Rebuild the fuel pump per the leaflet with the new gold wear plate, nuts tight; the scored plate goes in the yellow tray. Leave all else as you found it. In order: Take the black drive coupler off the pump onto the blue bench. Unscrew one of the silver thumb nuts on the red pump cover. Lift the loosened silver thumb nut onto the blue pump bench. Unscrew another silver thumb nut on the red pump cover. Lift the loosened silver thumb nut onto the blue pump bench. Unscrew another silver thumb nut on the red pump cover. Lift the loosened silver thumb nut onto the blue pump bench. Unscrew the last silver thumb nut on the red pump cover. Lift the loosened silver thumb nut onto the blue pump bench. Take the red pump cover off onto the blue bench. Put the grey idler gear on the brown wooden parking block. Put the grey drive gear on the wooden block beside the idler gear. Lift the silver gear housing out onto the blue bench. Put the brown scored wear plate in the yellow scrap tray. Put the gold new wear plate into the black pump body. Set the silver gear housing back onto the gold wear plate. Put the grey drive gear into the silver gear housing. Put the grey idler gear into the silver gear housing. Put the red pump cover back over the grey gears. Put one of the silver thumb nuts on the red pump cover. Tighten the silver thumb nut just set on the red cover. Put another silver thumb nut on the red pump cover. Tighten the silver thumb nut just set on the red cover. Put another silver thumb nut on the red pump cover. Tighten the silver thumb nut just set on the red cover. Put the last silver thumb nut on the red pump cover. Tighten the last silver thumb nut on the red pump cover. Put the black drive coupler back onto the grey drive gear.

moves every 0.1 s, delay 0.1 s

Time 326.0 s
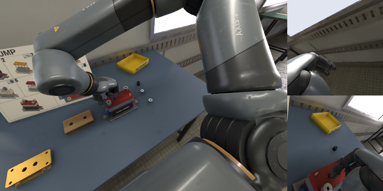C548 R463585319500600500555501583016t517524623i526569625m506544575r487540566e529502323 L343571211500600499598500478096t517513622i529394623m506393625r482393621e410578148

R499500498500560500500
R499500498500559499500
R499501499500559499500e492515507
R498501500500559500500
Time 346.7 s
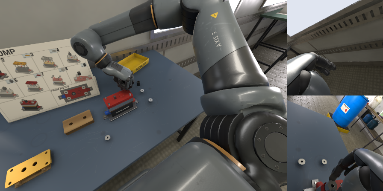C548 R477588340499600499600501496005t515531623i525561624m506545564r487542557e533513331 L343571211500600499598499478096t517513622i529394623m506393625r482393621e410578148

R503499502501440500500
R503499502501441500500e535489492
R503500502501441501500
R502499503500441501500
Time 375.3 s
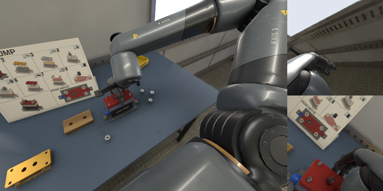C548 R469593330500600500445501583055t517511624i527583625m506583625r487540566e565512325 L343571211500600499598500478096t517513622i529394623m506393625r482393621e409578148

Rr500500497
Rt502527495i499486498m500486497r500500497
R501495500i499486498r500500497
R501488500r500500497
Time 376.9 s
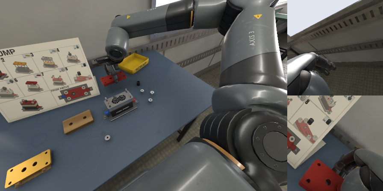C548 R458591363501600498446502584052t517513624i527581625m506581624r486543557e558515329 L343571211500600499598500478096t517513622i529394623m506393625r482393621e410578148

R493543521
R496539511
R499531504t501514498i499493499m500493499
R500522500t501500500i500499500m500499500
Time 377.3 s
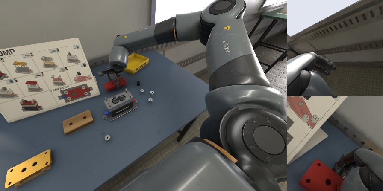C548 R456609371501600499446501584052t517513624i527581625m506581624r486543557e549523334 L343571211500600499598500478096t517513622i529394623m506393625r482393621e410578148

R500512499501500500500t500499500i500501500m500501500e494501501
Rt500499500i500502500m500502500
Rt500499500i500503500m500503500
Rt500498500i500503500m500503500
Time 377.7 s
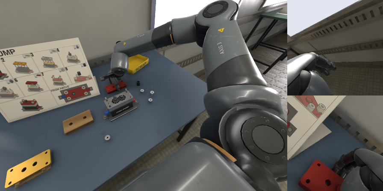C548 R456614371500600500446501584057t517510624i527583625m506583624r486543557e547525336 L343571211500600499598500478096t517513622i529394623m506393625r482393621e410578148

Rt500492500i501507500m500507500r500499504
Rt500494500i500505500m500505500r500498506
Rt500496500r500497507
R500496500r500499505
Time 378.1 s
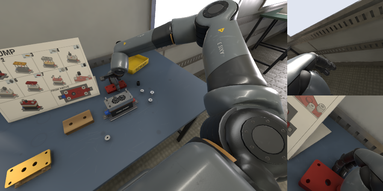C548 R456614371500600499446501584069t517504624i527589625m506589624r487541561e547525335 L343571211500600499598500478096t517513622i529394623m506393625r482393621e409578148

R500488500r500500504
R501477498t500505500i499494500m500494500r500500503
R503466495t500511500i499489500m500489500
R506457487t500511500i499488500m500488500r500500501
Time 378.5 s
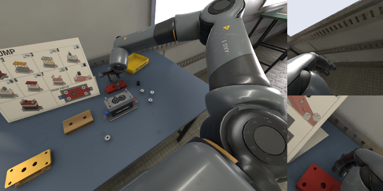C548 R456607370500600500446501584064t517506624i527586625m506587624r487540566e549523334 L343571211500600499598500478096t517513622i529394623m506393625r482393621e410578148

R510453477t500510500i499488500m500488500
R514456467t500510500i499488500m500488500
R517464460t500509500i499488500m500488500e527482483
R520475455t500509500i499495500m500495500
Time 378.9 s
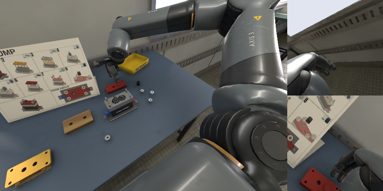C548 R461588360500600500446500584036t517518624i526571625m506571625r487540567e558516330 L343571211500600499598499478096t517513622i529394623m506393625r482393621e409578148

R522487451t500510500i500495500m500495500
R521497453t500503499i500497499m500498499
R518502460t501510497i499492498m500493498r500500498
R513503470t500502500i500499500m500498500r500500501
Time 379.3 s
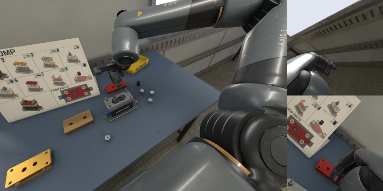C548 R469583340500600500446500584021t517527623i525564624m506565624r487540567e569513323 L343571211500600499598499478096t517513622i529394623m506393625r482393621e409578148

R508502480t501509498i500497499m500497499r500500499
R505502489t500497501i500503501m500502501r500500501
R502501496t500502500i500499500m500499500
R501500499t499496501i500502501m500502501
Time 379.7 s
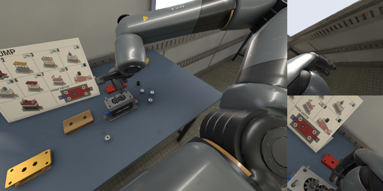C548 R473584332500600500446500584014t517532622i525562624m506563624r487540566e573513321 L343571211500600499598500478096t517513622i529394623m506393625r482393621e410578148

hold
hold
R500506500i500501500
R500512499
R500514499e495499502
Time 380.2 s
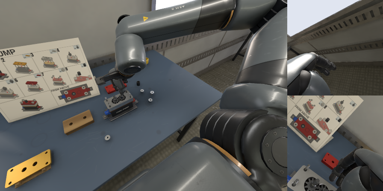C548 R473584332500600500446501584018t517530623i525563625m506564624r487540567e572513322 L343571211500600499598500478096t517513622i529394623m506393625r482393621e409578148

R500513500e496499502
R499513500e496501504
R500513500t500502500i500498500m500498500e496502504
R500509500t500504500i500496500m500496500e497501502
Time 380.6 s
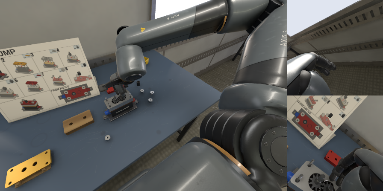C548 R473591332501600499446501584018t517530623i525564624m506564624r487540567e570513323 L343571211500600499598500478096t517513622i529394623m506393625r482393621e410578148

R500505500i500496500m500496500e499500501
Rt500504500i500495500m500495500
Rt500503500i500495500m500495500
Rt500503500i500495500m500495500
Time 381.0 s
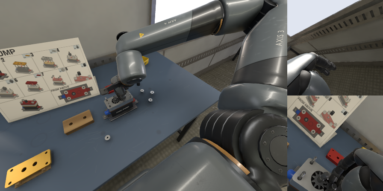C548 R473593332500600499446501584010t517533623i525560625m506560624r487540567e569514323 L343571211500600499598500478096t517513622i529394623m506393625r482393621e409578148

Rt500503500i500495500m500495500
Rt500499500i500499500m500499500
Rt501510497i500495498m500496498r500500499
Rt502520492i499490495m500491494r500500497
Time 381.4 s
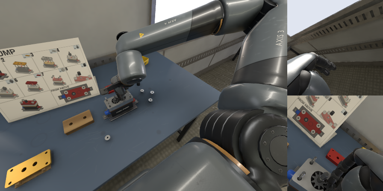C548 R473593332500600499446501584005t517535624i524556625m506556625r487540567e569514323 L343571211500600499598500478096t517513622i529394623m506393625r482393621e410578148

Rt503527488i499486494m500488493
Rr500500497
R500495500m500487494r500500497
R500489500t503524490r500500497
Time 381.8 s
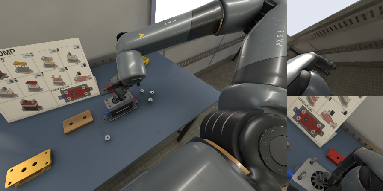C548 R473593332500600499446501584001t517538622i524555624m506556624r487540564e569514323 L343571211500600499598500478096t517513622i529394623m506393625r482393621e410578148

R500485500m500486493r500500497
R500483499r500500497
R500478499
R500472500i499487494r500501498
